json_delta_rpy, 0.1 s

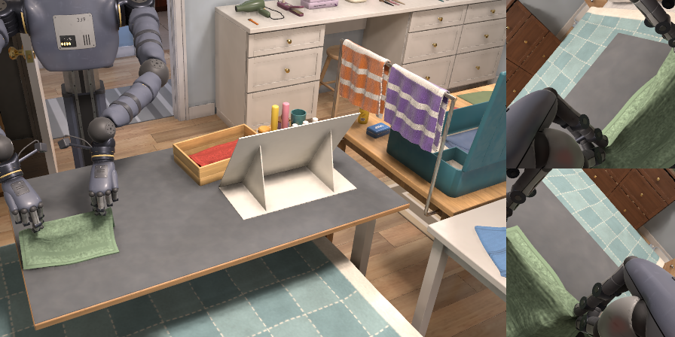R 746 -171 106, 0 0 -100, 90 43 1, 0, tips 15 38 125, 25 49 125, 6 52 126, -10 43 56, -22 42 51. L 725 -4 105, 0 0 -100, -98 19 0, 0, tips 16 -37 125, 26 -48 125, 6 -49 125, -10 -43 56, -22 -42 51. Base. Camera 1979 -7 1004, -80 28 -53, 32 95 3

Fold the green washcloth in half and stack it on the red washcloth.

{"right": {"position": {"x": -4.1, "y": -0.1, "z": 10.3}, "rotation": {"roll": -0.3, "pitch": 0.3, "yaw": -0.8}}, "left": {"position": {"x": -2.5, "y": 0.6, "z": 8.9}}}
